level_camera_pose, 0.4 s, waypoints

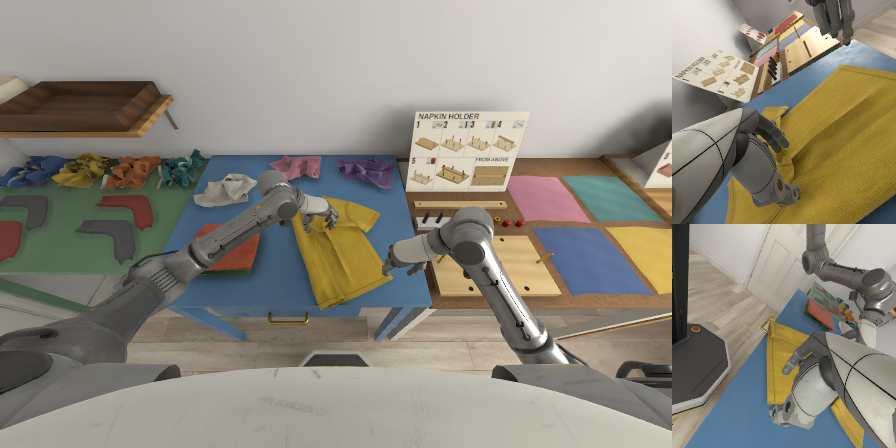R 177 592 257, 0 100 0, -100 0 2, 31, tips 13 18 134, 17 84 135, 7 47 80, -11 44 72. L -54 625 435, -1 100 0, -95 -1 -30, 57, tips 12 -13 134, 25 -86 135, 7 -87 135, -11 -81 132. Base. Head 0 54. Camera 1450, 0 81 58, 100 0 0
R544648314500600500400500502031t500500500i500500500m500500500r500500500 L487656359499600500405499470057t500500500i500500500m500500500r500500500 B500500500 E500500

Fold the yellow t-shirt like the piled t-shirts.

Rr500500499 L497649371500600501403500477076t498509500i500487500m500488500r500482500
